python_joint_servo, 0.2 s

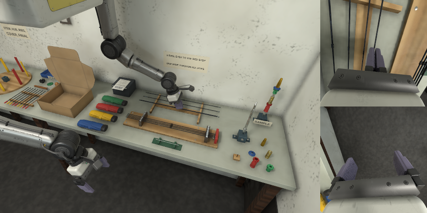R joints -35 19 -15 102 -6 -40 28, 195 -259 97, 42 0 -91, 0 -100 0, 94. L joints -8 4 2 74 7 -44 -5, 375 283 45, 39 0 -92, 0 -100 0, 2. Torso joints 650. Base. Camera 535 -520 742, -25 72 -65, 95 32 -1
right.servo_j([-0.615, 0.337, -0.256, 1.787, -0.097, -0.705, 0.486])
right.gripper.move(0.094)
left.servo_j([-0.134, 0.073, 0.037, 1.296, 0.119, -0.767, -0.084])
left.gripper.move(0.002)
torso.move(0.650)
base.move(0.000, 0.000, 0.000)

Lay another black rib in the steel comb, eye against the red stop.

right.servo_j([-0.616, 0.338, -0.256, 1.787, -0.097, -0.705, 0.486])
left.servo_j([-0.170, 0.007, 0.025, 1.405, 0.028, -0.835, -0.039])
left.gripper.move(0.000)
